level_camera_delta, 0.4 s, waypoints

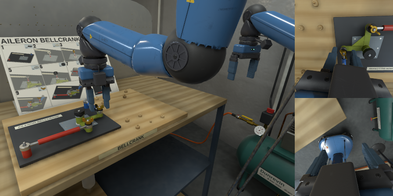R 386 177 706, 0 100 0, 94 0 35, 94. L -150 234 517, 0 100 0, -87 0 -49, 37. Camera 308, 1 37 93, 100 -2 0

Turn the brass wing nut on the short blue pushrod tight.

R500500500 L500500500500495500463
